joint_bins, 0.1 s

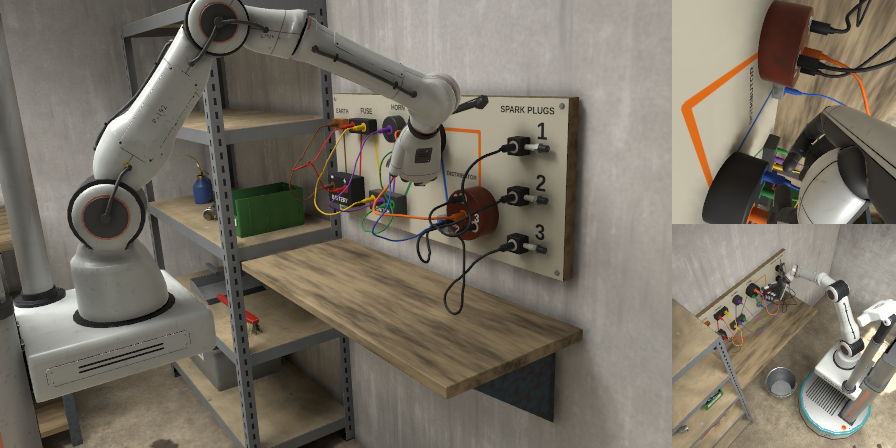R joints 16 30 87 36 81 50, 763 64 1101, 42 91 1, -1 1 -100, 7, tips 23 47 154, 25 89 156, 9 61 99, -14 57 86, -31 56 79. Torso joints 513. Base. Camera -118 -1049 1315, 49 83 -26, 85 -52 -7

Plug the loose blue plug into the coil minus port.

129 124 136 135 123 120 12 128 128 128 128 127 128 128 128 128 128 128 128 128 128 129 128 128 128 128
